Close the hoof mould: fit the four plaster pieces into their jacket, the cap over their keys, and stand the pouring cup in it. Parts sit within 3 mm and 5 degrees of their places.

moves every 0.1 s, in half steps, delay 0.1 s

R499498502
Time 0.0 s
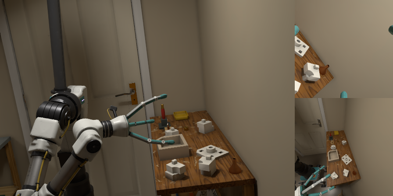C514 R500595538591509541542471414175t500404700i583548700m417548700e376652489

R499494502
R497484503e497490503
R497468503e496476501
R497454505500500498500e495460503
R497440505e496448499
R497430505e500438492
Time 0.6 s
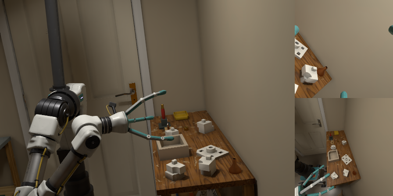C514 R500591538591509541542471414175t500404700i583548700m417548700e376649488

R499428502e502436491
R499432504e499438494
R499438504e496440499
R499440504e494442500
R499440502e494442500
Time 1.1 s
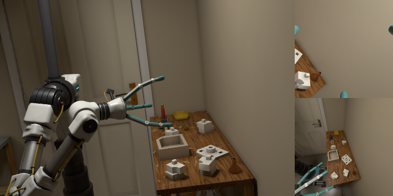C514 R500578538591508541542471414175t500404700i583548700m417548700e377636486

R499444502e492444502
R499446502e490446502
R499446504e492446502
R499446504e492446502
R501444504e494444500
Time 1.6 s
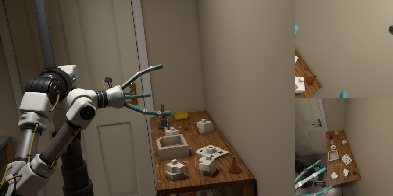C514 R500567538591508541542471414175t500404700i583548700m417548700e376625486

R499444504e492444502
R499444502e492442500
R499446502e490446502
R499446502e492446500
R499448504e492448502
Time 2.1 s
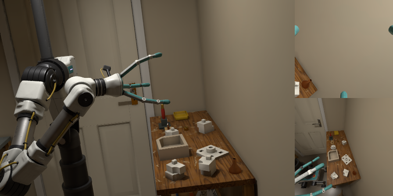C514 R500557538591508541542471414175t500404700i583548700m417548700e375613485

R499450504e490448502
R499456504e485450506
R499468504e482460509
Re484474508
R499492502500500502500
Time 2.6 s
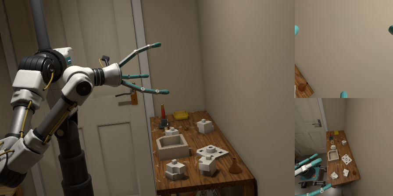C514 R500549538591508541542471414175t500404700i583548700m417548700e374603485

hold
hold
hold
hold
B500502500
R499496504 B501509500
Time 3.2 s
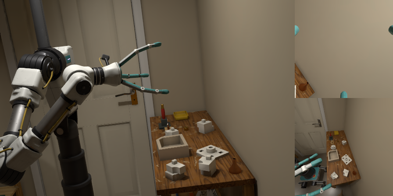C514 R500548538591509541542472414175t500404700i583548700m417548700e373601485

B502523500
B502538500
B503551501
B504559501
B505564501
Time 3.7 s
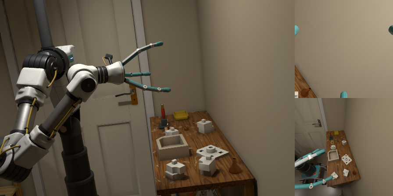C514 R503549549591509541542472414175t500404700i583548700m417548700e378601497

B504564500
B504560500
B504552501
B503542501
B502530500
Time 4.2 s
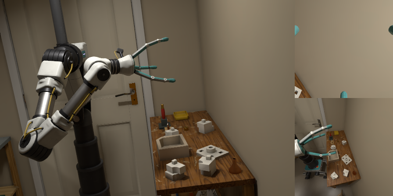C514 R510548584591509541542471414175t500404700i583548700m417548700e384601528

B501515500
hold
hold
hold
hold
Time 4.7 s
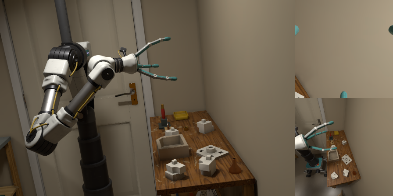C514 R512548590591509541542472414175t500404700i583548700m417548700e384602537

hold
hold
hold
hold
hold
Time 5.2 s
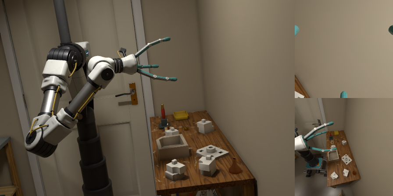C514 R512548590591509541542472414175t500404700i583548700m417548700e385601536

hold
R506512517500500506500t500501500
R516528531499500513500t500508503i490494504m510494504
R529548550497502519500t500502500i498499500m502499500
R538562563496502526500t500505499i496498499m504498499
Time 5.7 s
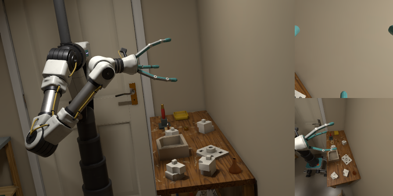C514 R513550591590511541543473414174t500407700i581547701m419547701e386601535

R542570570497504530500t500506499i497498499m503498499e576488483
R545574571498504532500t500510502i487492503m513492503e589496494
R543576574496504532500t500500499i500500499m500500499e597506507
R543576574496504532500t500503499i499500498m501500498e601510518
R537576573496504532500t500507499i497498498m503498498e597516527
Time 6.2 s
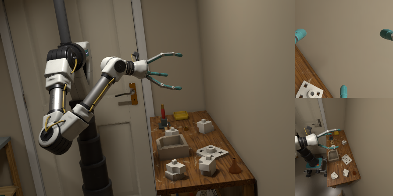C514 R521565603588528539545480413151t500416701i570540702m430540702e402599533

R532576572496504532500t500511500i491495499m509495499e594520537
R524576572495504530500t500511500i490494500m510494500e585522543
R518576572493506531500t500508501i490494502m510494502e578522549
R511576569493506531500t500523501i472484501m528484501e569522553
R502576567494506532500t500502499i498499499m502499499e563522554
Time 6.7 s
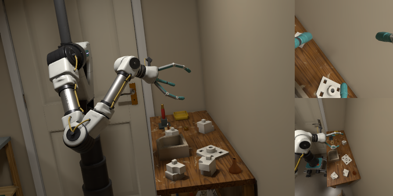C514 R528582616581547536546487412127t500430700i561535700m439535700e422604541

R494576565496506532500t500500498i502501498m498501498
R487576565496508532500t500500499i504502499m496502499
R481578564495508530500t500505500
R473578564493508531500t500507500i494497500m506497500
R466578562493508529500t500505500e525526558
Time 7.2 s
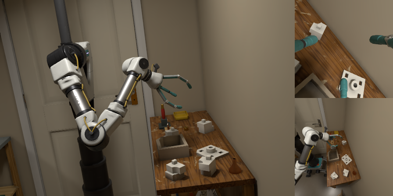C514 R527599629571564530544494410106t500440699i551529700m449529700e433608552

R460576562493508529500t500507500i494497500m506497500e528514545
R455578561493510531500t500505500i491495500m509495500e533500527
R453578561493510531500t500507500i494497500m506497500e544482510
R455578559493510531500t500510500i496497500m504497500e550474504
R456576556493510529500t500511500i496497500m504497500e552470503
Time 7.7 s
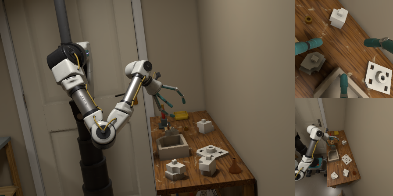C514 R519616640558578524539499408084t500450699i541524700m459524700e440610560

R462564547494508524500t500505500i496497500m504497500e548470503
R470550536494506518500t500503500i496498500m505498500e541472500
R481530523t500505499i494497499m506497499e526480498
R489514513498500507500t500514498i484491497m516491497e514488497
Rt500499500i499499500m501499500
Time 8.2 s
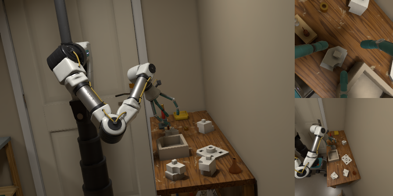C514 R512629648547587517533501406066t500462699i535520699m466520699e449605561

hold
R499498502500500500500t500493501
hold
hold
R501502504498500507500t500501500i498499500m502499500e518484498
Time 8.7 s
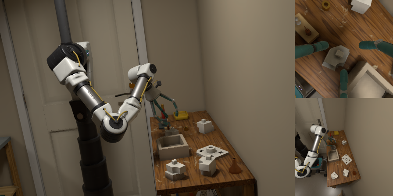C514 R511629649546587517534501406064t500461699i534519699m467519699e450605561

R503508505494500516500t500506499i492496499m508496499e537470499
R508512506491500523500t500504500i496498500m503498500e556456503
R510516506488500528500t500504500i496498500m504497500e564450507
R510516506487500530500t500500501i499500501m501500501e564448509
R510516506487500532500t500504500i497498500m503498500e561446514
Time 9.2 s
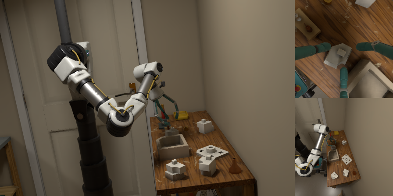C514 R512632649535593513533501406052t500467699i528516699m472516699e457599562

R510518506487498532500t500504500m502499500e557446515
R510518508487498532500i496498499m504497499e556446517
R510520506489500530500t500506499i490494498m510494498e552448518
R512520505489500530500t500504500i497498500m503498500e548450521
R510522506490500527500t500503501i499499501m501500501e541460523
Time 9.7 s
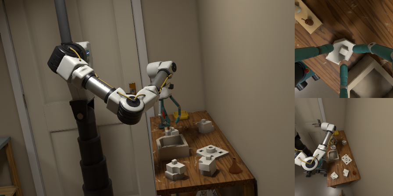C514 R513637649514599505534500406035t500473699i520511698m481511698e469589566

R509526504489500523500t500500501i500500501m500500501e531470523
R505532505492500518500t500505498i492496498m508495498e517486518
R503536503t500504500i498499500m501499500
R500532502t500505499i496498499m504498499
R499524502t500499501i503502501m497502501
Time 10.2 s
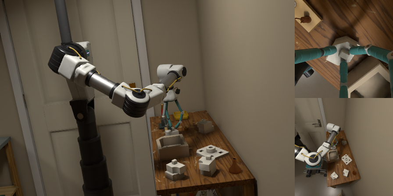C514 R514643649500600500534500406027t500478699i516510698m483509698e475583570

R499512502t500499501
Rm497502501
Rt500500501i500500501m500500501
Rt500506501i494496501m506497501
Rt500504501i492495501m507496501
Rt500506500i496497500m504498500
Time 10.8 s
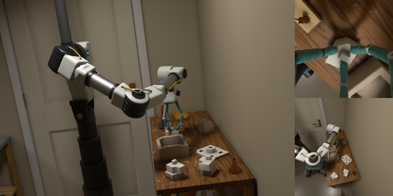C514 R514644650500600500534500406026t500480700i516510699m484510699e475584570

Rt500502499
R500508500t500506497i494496497m507496497
Rt500511496i487493495m514492495
Rt500512496i483491494m518490494
Ri485493494m517491494
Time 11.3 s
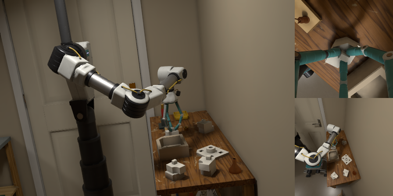C514 R514645649500600500534500406012t500488698i510505698m488506698e475584570

hold
Rm516492494
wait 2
R499488502
R499468502
R499434502e526450487
R498400500500498500500e540412480
R494376491500488500500e546382468
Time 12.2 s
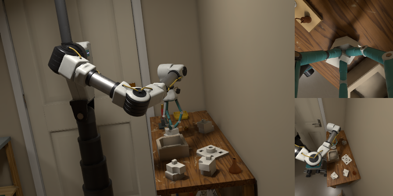C514 R514640650500600500534500406009t500491697i510504698m488504698e476582570

R487372481500474500500t500506498i484494494m517494494e535380460
R478394460500448500500e513404445
R469424442500424502500
R465458426499408502500i483495494m518494493
R464482420499400502500i483496494
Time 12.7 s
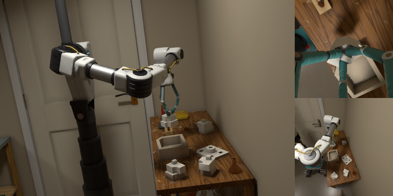C514 R511619643501600501559500419009t500491697i510504698m489505698e482562562

R464500420498398500500m518495493
R462510423500398500500
R465522426500402500500m519495493
R467532432500410502500i482496494
R472534445499426502500
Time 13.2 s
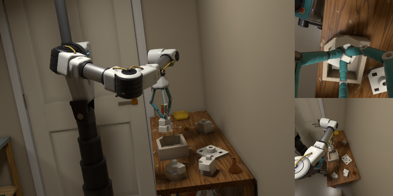C514 R504621627501600501597500475009t500491697i510504698m489505698e473558546

R480528462499446502500
R486516479498468500500t500505498i481496493
R492508492500484500500
Rt500504499m519495493
hold
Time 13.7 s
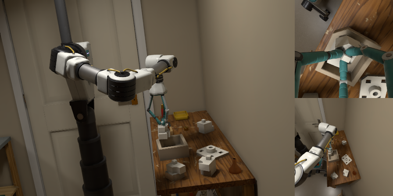C514 R500626621500600500600500505009t500492697i510505698m489506698e467558539

Ri481496493
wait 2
Rt500503499
R497494505m520496493
R498494507i481497493
hold
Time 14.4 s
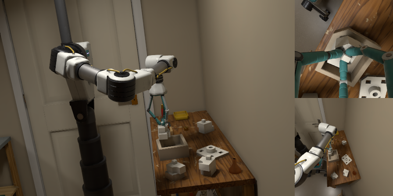C514 R500626621500600501600500505009t500491697i510505698m489506698e466559539

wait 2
Rt500502499
hold
R498502500497500497500i481498493
R500512498493498489500
R497526497490498486500t500502500
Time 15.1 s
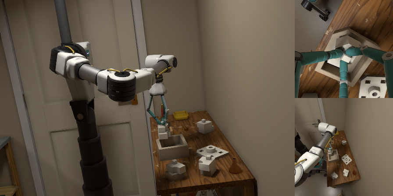C514 R500626621500600500600500505009t500491697i510505698m489506699e467559539

R498540499491498488500
R494548501
R493552506
R492548508t500501499
R491546506500500498500
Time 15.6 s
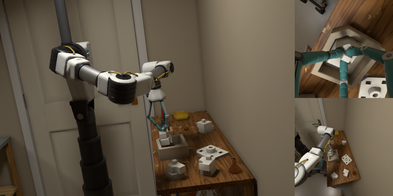C514 R500634620506600496600494506009t500491698i510505698m489506699e467561540

R495538505
R497530503t500501500
R499520502
Ri480498493
hold
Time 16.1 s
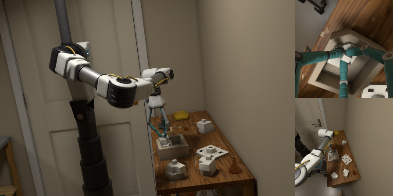C514 R500641621507600495600493506009t500491697i510505698m489506699e466565541

Ri481498494
Rm521496492
hold
R497502503i485497495m516496494
Ri494499498m506499498
Rt500499500i500501500m499500500
Rt500498500i501501500m499501500
Rt500497500i502501500m499501500
hold
R499498502t500497501i503501501m499501500
R499490502t500493501i506503501m497503500
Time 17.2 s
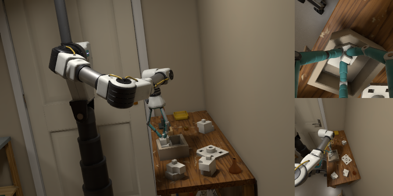C514 R500642621507600496600493506014t500489697i511506698m486507699e465565541

R499478502t500492502i506504502m498502500
R498454500t500489502i507505502m496502501
R500434498500504500500t500495501i503502501
R501428477499528494500t500496500i503502500m496502500
R502438452500554490500t500499500m498502500
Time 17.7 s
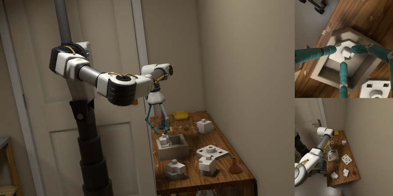C514 R500635620507600496600493505031t500477699i519511700m481510700e466563540

R503460427502580483500t500498500i502501500m498502500
R501480413505592480500t500498500i502501500m498501500
R502494407507600478500m498501500
R504500406509600477500t500498500i502501500m498501500
R504502408510602475500
